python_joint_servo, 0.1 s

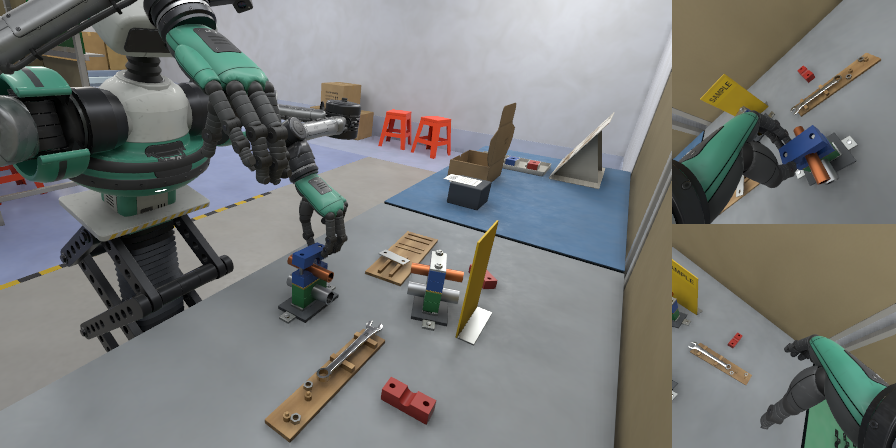R joints 113 46 -64 100 -107 99 -132, 556 -175 360, 0 0 -100, 100 0 0, 96, tips 15 -12 123, 21 106 124, 4 106 125, -13 107 122, -28 104 102. L joints 96 45 -85 126 50 -86 79, 487 76 121, 0 1 -100, -100 2 0, 24, tips 15 -26 124, 24 -66 125, 7 -66 125, -10 -43 56, -22 -42 51. Torso joints 173. Base. Camera 889 -473 483, -51 76 -42, 81 58 6
right.servo_j([1.975, 0.805, -1.119, 1.739, -1.861, 1.727, -2.302])
right.gripper.move(0.096)
right.move_thumb(0.015, -0.012, 0.123)
right.move_index(0.021, 0.106, 0.124)
right.move_middle(0.004, 0.106, 0.125)
right.move_ring(-0.013, 0.107, 0.122)
right.move_little(-0.028, 0.104, 0.102)
left.servo_j([1.680, 0.793, -1.486, 2.193, 0.880, -1.503, 1.380])
left.gripper.move(0.024)
left.move_thumb(0.015, -0.026, 0.124)
left.move_index(0.024, -0.066, 0.125)
left.move_middle(0.007, -0.066, 0.125)
left.move_ring(-0.010, -0.043, 0.056)
left.move_little(-0.022, -0.042, 0.051)
torso.move(0.173)
base.move(0.000, 0.000, 0.000)

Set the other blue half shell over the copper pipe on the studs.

right.servo_j([1.975, 0.805, -1.119, 1.737, -1.861, 1.727, -2.303])
left.servo_j([1.676, 0.789, -1.491, 2.192, 0.874, -1.501, 1.383])
left.gripper.move(0.009)
left.move_thumb(0.017, -0.050, 0.117)
left.move_index(0.022, -0.054, 0.122)
left.move_middle(0.006, -0.054, 0.120)
left.move_ring(-0.011, -0.042, 0.056)
left.move_little(-0.021, -0.041, 0.051)
base.move(0.000, 0.000, -0.001)
